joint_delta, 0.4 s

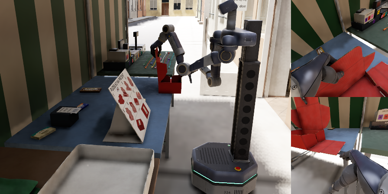R joints 82 10 -14 93 67 -112 -37, 323 -356 781, 11 68 -73, 98 4 18, 96, tips 15 -12 123, 21 104 125, 4 106 126, -13 107 121, -28 102 104. L joints -16 71 -11 78 18 -111 29, 547 -45 1058, -12 -26 -96, -98 21 6, 0, tips 17 -41 123, 21 -54 126, 4 -51 124, -12 -48 122, -27 -48 109. Torso joints 491. Base. Camera 412 1985 1398, 11 -94 -31, -99 -11 -1

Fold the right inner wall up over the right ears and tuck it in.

R484429490523461542465499t500500500i500502500m500501500r500500500l499502498 L499492498500500502499500t492472485i498522489m501507496r500502499l500500500 B500500500
